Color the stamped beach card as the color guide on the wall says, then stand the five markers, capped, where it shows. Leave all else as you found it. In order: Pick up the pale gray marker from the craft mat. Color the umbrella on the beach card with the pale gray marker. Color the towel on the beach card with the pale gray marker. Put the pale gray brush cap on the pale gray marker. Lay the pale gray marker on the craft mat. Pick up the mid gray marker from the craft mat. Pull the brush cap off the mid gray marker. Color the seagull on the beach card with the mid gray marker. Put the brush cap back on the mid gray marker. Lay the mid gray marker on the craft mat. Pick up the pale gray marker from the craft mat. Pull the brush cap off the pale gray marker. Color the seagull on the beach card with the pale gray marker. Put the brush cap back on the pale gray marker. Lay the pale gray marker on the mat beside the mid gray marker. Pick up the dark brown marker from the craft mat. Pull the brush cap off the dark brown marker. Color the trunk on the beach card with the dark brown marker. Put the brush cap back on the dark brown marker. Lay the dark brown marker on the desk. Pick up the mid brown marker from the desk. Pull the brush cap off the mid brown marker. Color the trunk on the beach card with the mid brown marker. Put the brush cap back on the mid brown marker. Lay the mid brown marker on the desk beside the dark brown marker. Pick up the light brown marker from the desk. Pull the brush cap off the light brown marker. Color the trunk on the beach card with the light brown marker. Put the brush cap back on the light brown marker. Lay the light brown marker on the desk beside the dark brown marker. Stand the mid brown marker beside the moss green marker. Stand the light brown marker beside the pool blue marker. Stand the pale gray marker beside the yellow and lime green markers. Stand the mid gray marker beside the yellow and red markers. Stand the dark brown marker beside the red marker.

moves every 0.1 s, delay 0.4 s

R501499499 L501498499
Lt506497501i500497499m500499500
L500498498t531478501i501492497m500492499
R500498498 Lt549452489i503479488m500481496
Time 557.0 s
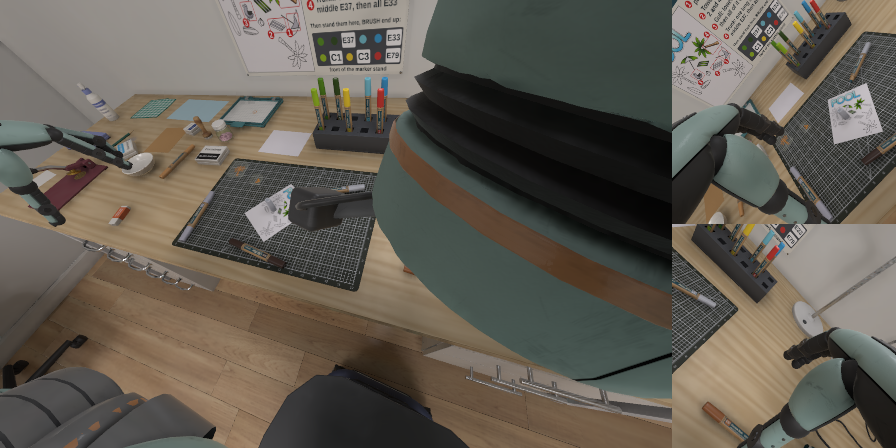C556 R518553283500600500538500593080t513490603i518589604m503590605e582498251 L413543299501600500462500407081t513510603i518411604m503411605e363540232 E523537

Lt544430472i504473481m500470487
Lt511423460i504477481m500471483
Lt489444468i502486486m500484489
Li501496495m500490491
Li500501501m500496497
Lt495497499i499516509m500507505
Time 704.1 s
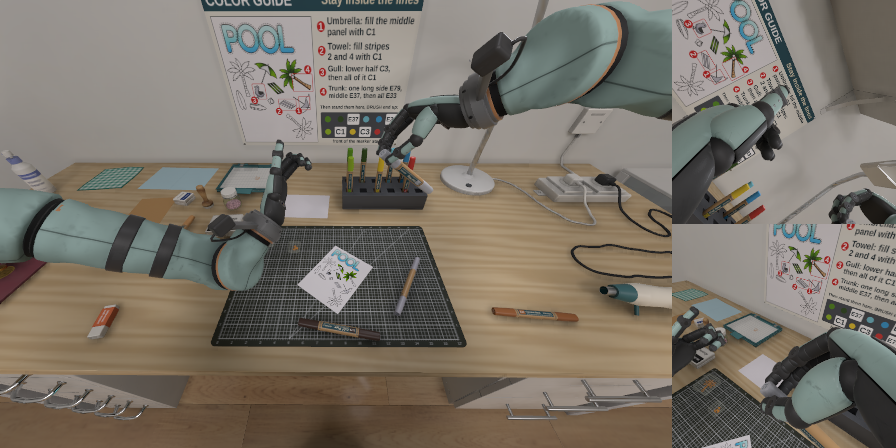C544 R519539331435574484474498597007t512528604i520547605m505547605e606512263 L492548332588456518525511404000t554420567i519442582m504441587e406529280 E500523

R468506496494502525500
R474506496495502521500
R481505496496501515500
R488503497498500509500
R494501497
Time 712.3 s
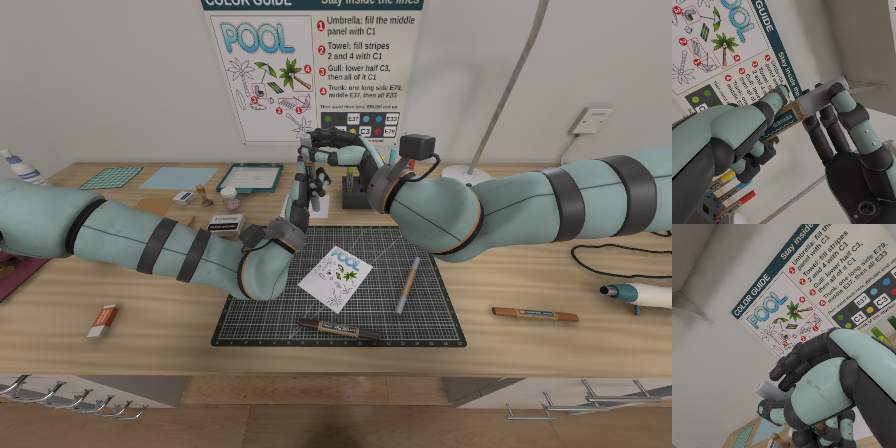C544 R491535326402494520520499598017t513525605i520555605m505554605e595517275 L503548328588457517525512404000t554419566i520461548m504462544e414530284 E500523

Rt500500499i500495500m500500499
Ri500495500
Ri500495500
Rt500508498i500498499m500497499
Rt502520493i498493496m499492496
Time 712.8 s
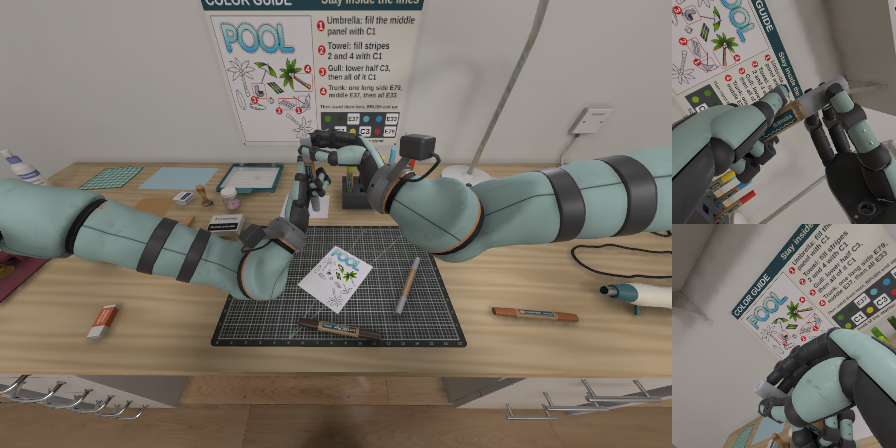C544 R491535326402494520520499598011t513526605i520550605m506550606e595517275 L503548328588457517525512404000t554419566i520461548m504462544e414530284 E500523

Rt503530487i497488494m499488494
R500498498t504530486i497486493m499487493
R500496498
R500494498i497485493 Lm500498499
R500492498
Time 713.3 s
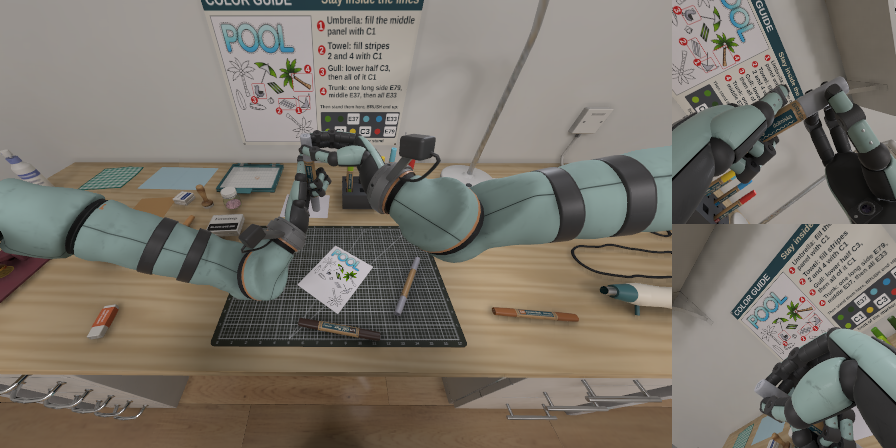C544 R491535325402494520520499598007t513528604i520547605m505549605e595517275 L503548328588457517525512404000t554419566i519461548m504463544e414530284 E500523

R500491498 Lm500497499
R500490498501500500500
R499491498 Li500497498
R499494499t511529486 Li500496498m500495499
R500497499
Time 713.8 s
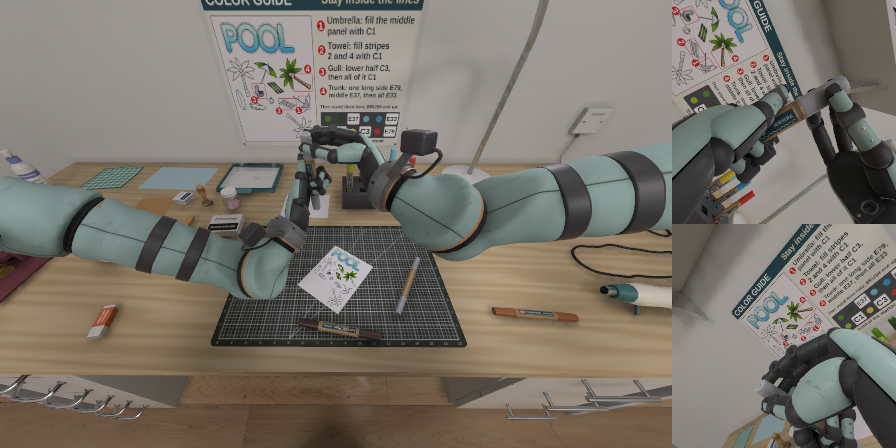C544 R491534325402494520520499598006t512528604i524545604m506548604e595516274 L503547328589457517525513404000t555420566i520461548m504463544e414529284 E500523

Ri494492496m498486493
hold
Rt513525488m498487494
R499495498t513521491i498493496m499489494
R499492498t513518493i499494497m499490495
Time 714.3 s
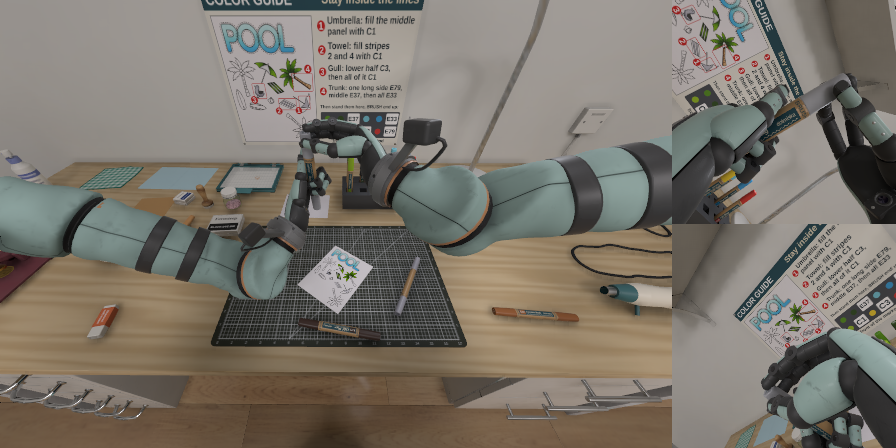C544 R491532325402494520520499598002t508531603i523541603m506550604e595515273 L503548328589457517525512404000t554419566i520461548m504462544e414529284 E500523

R499485497t512516494i499495498
R499480496t507513495i500501501m499490496
R499484496t499509496i500497499m500497499
R500490498t498507497m500500501
R500494499i499494498
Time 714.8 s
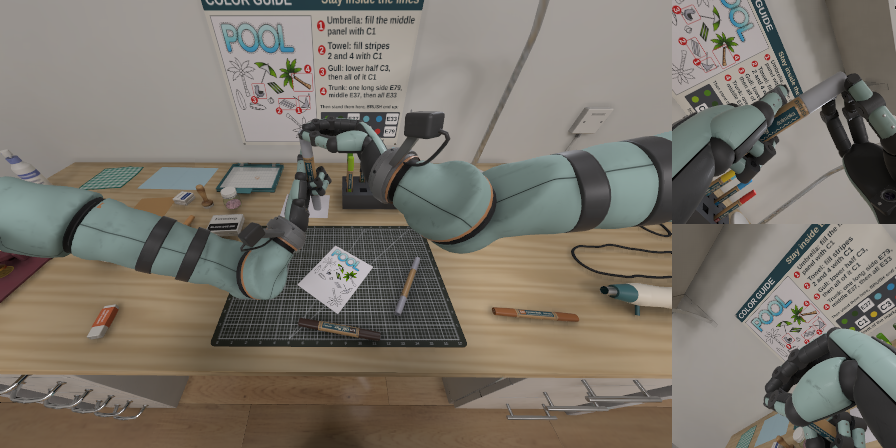C544 R491531325402494520520499598001t513532603i518540602m506551605e595514273 L503548328589457517525512404000t554419566i519461548m504462544e414529284 E500523

Rt498497503i500498501m500502504
Rm501501503
Rt499499502m501500502
Rt500495501i500504500m500505501
Rt500490500i501511500m500511500
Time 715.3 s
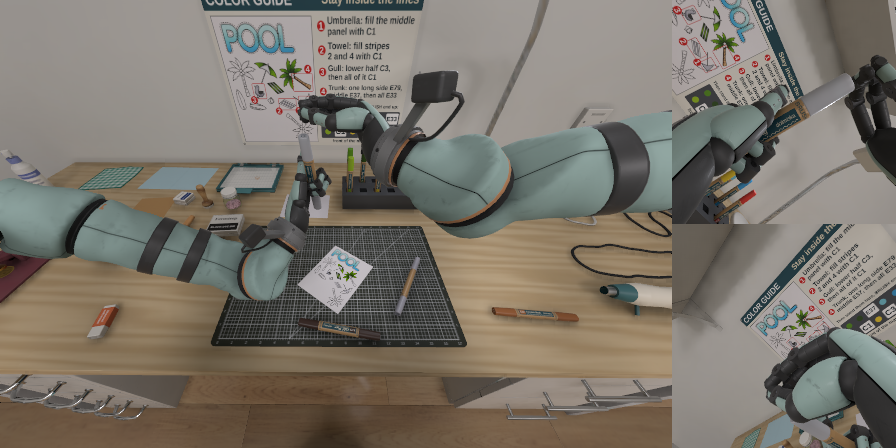C544 R491524324402494520520499598000t514538602i520544604m505542602e595510270 L503548328588457517525512404000t554419566i519461548m504462545e414530284 E500523

Rt500485500i501516500m500516500
Rt500486500i500515500m500514500
hold
hold
hold
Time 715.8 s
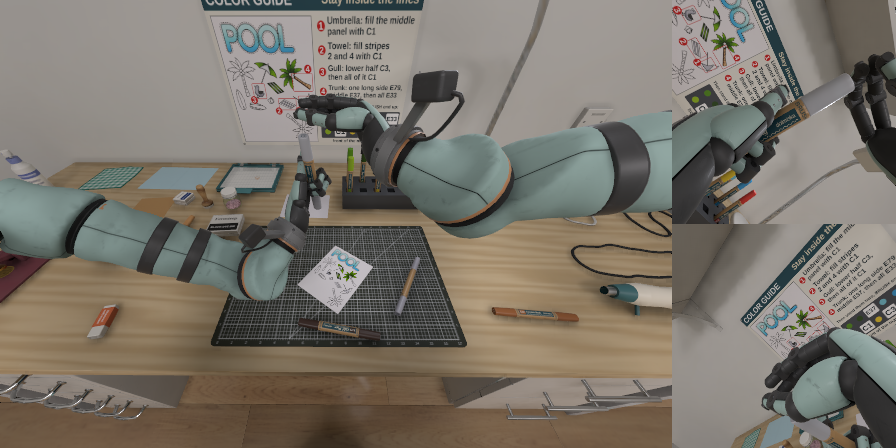C544 R491524324402494520520499598007t513529605i521549605m505550605e595510270 L503548328588457517525512404000t554419566i519461548m504462545e414530284 E500523

hold
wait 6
R500503499
R500507499
R499511500
R499513500
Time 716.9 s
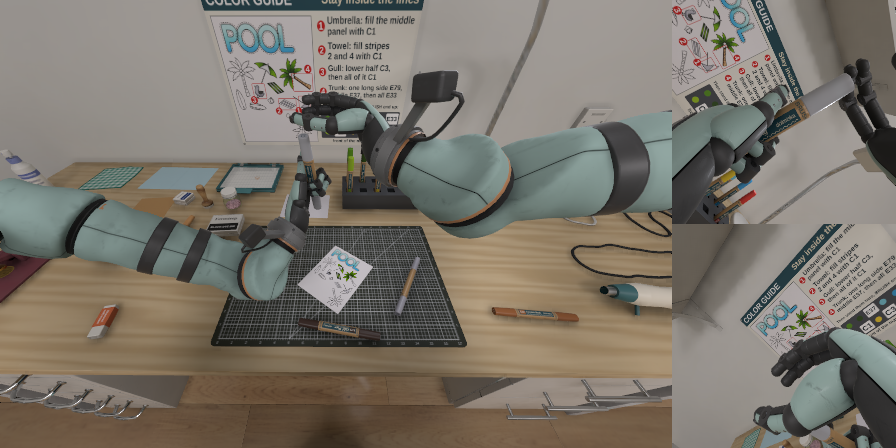C544 R491524324402494520520499598031t513517605i520561605m505561605e595510270 L503548328588457517525512404000t554419566i519461548m504462545e414530284 E500523

R499514500
R500514500
R500512500
R499508499
hold
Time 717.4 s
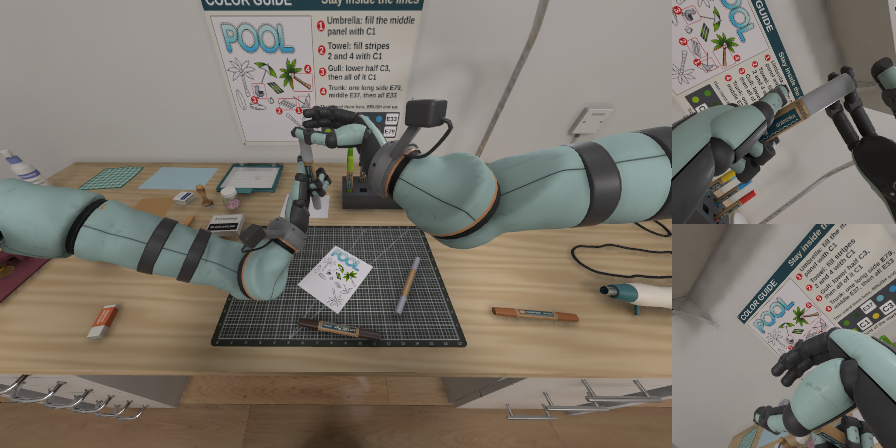C544 R490528324402494520520498598031t513517605i520561605m505561605e595513273 L503548328588457517525512404000t554419566i519461548m504462545e414530284 E500523

R500500499
Rt500504500i500497500m500498500
Rt500506500i500495500m500495500
Ri500495500
Rt500505500i500495500m500495500
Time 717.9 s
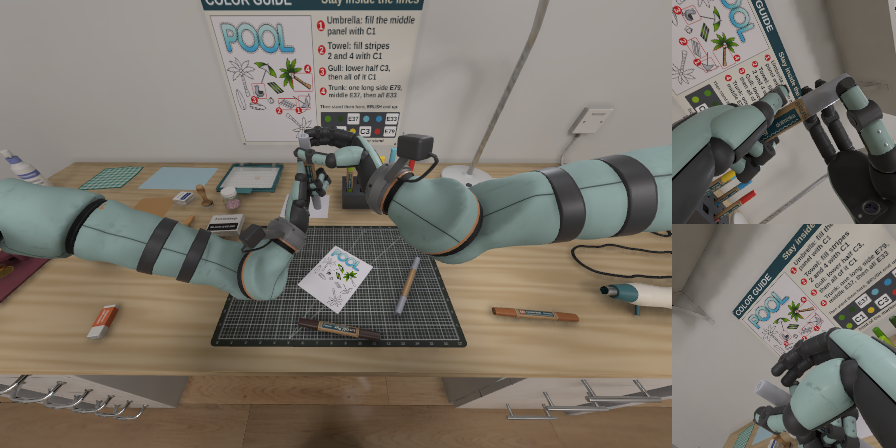C544 R490535325402494520520499598031t513517605i520561605m505561605e594517275 L503548328588457517525512404000t554419566i519461548m504462545e414530284 E500523

Rt500505500i500495500m500495500
Ri500495500m500495500
Rt500505500i500494500m500495500
Rt499500500i500494500m500495500
Rt500499500i500494500m500495500
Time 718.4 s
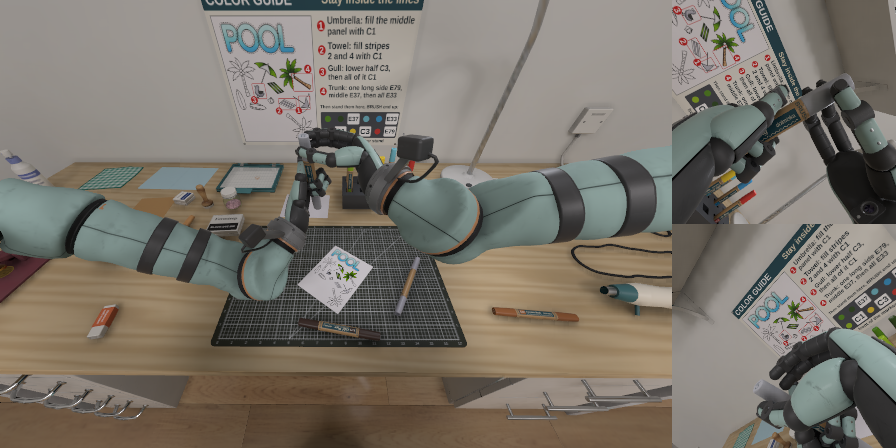C544 R490535325402494520520499598021t513523605i520557605m505557605e594517275 L503548328588457517525512404000t554419566i519461548m504462545e414530284 E500523

Ri500494500m500500499
Ri500494500m500501500
Rt500507498i499498499m500498499
Rt501512497i498497498m500495499
Rt501516495i498495496m499493497 Li500497498
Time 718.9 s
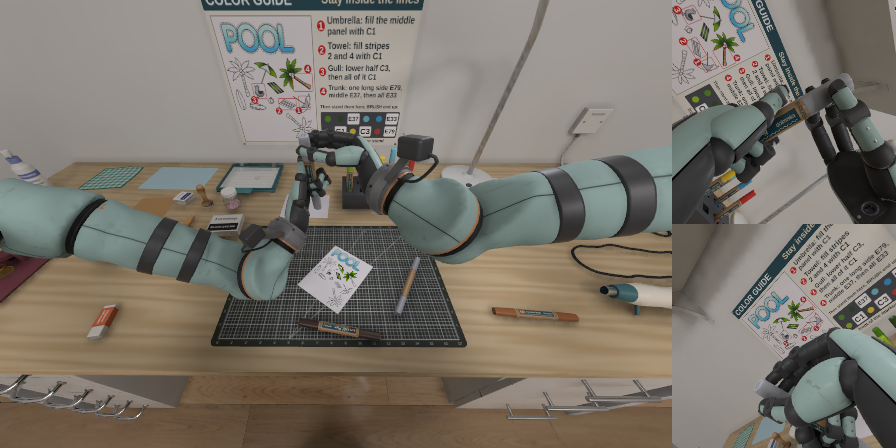C544 R490535325402494520520499598011t513525605i520548606m505550606e594517275 L503548328588457517525512404000t554419566i519461548m504462545e414530284 E500523

Lm500497499
R499497498
R500496498t502513496
R500495498m500494498
R500495498
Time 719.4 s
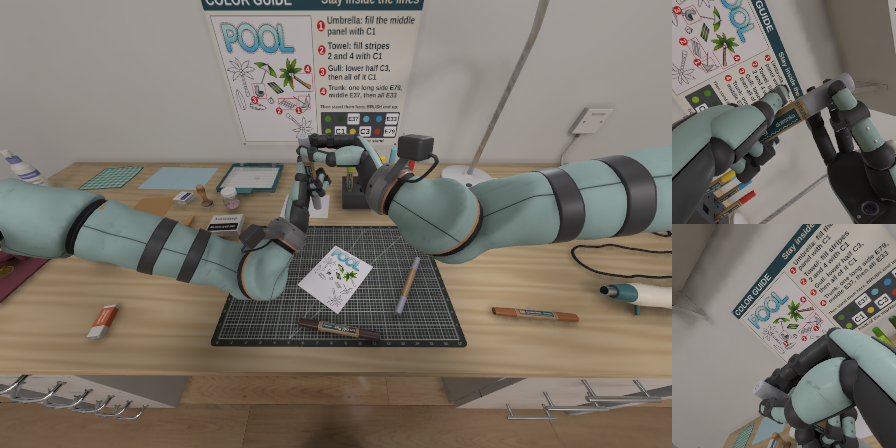C544 R490535325402494520520499598008t512526605i520545606m506548605e594517275 L503548328588457517525512404000t554419566i519461548m504462545e414530284 E500523

Li500498499
hold
Li500497498
hold
Rt504515495i498492497m500492496 Li500496498m500495499
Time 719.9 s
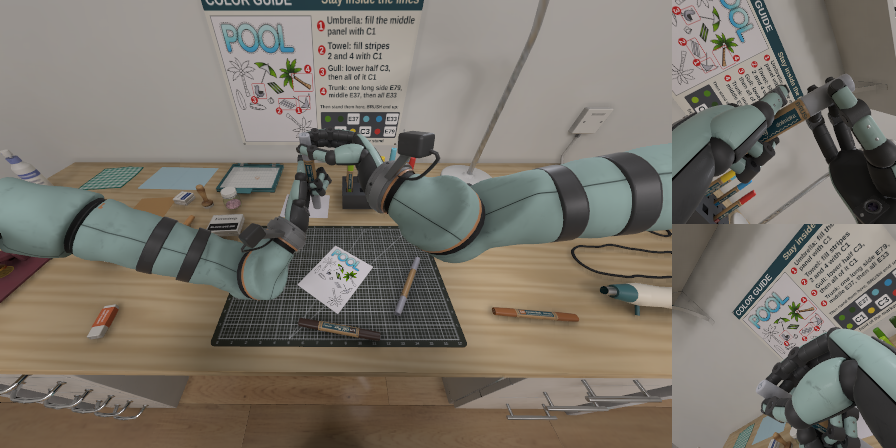C544 R490534325402494520520499598007t511527604i520546605m505549605e594517275 L503548328589457517525513404000t554419566i519461547m504462545e414530284 E500523

R499495498t505524490i497488495m499488494
R499493498t506529487i496486494m499485492
R499491498
R500491498i498486493
Rt510528487i501484493
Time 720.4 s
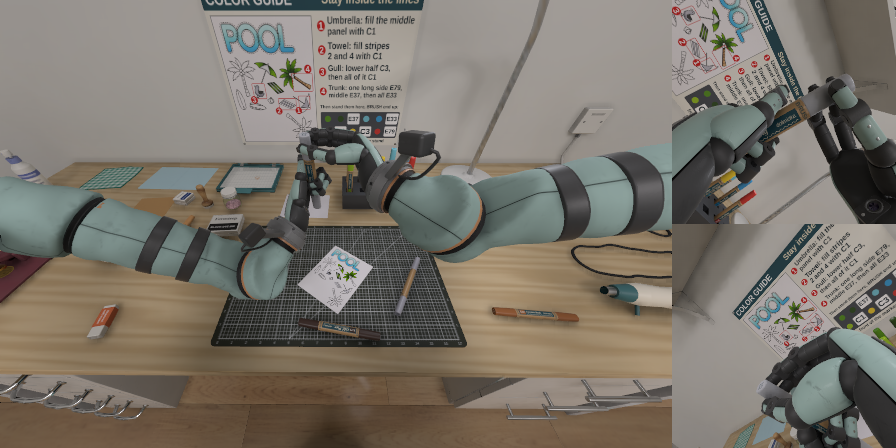C544 R490534325402494520520499598007t511527604i520546605m505549605e594517274 L503548328589457517525513404000t554419566i519461547m504462545e414529284 E500523

R500496498
hold
Rt503529486i494487494m501489494
Rt503528487i493489495m501490494
R499495498t502524490i496490495m502492495
